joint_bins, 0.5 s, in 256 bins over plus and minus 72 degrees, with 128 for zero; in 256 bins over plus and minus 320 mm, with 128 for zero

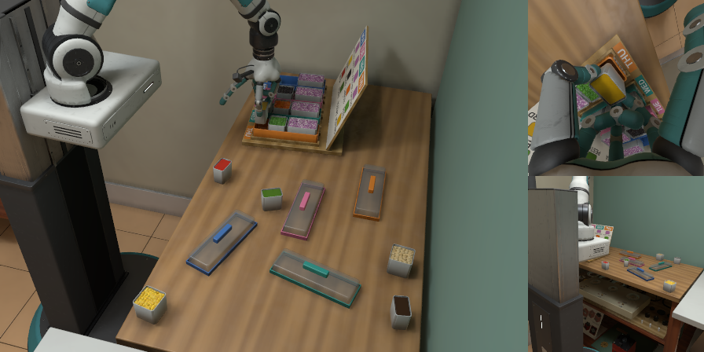R joints -44 31 112 -2 38 -51, 414 340 111, 1 -3 -100, -14 99 -3, 38, tips 0 -48 147, 110 -36 130, 9 14 146, -9 14 146, 20 7 94. Torso joints 770. Base. Camera 810 -951 954, -22 74 -64, 95 30 2

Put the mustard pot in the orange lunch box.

128 136 127 126 122 130 37 128 128 128 128 128 128 128 128 128 128 128 128 128 128 128 128 128 128 128
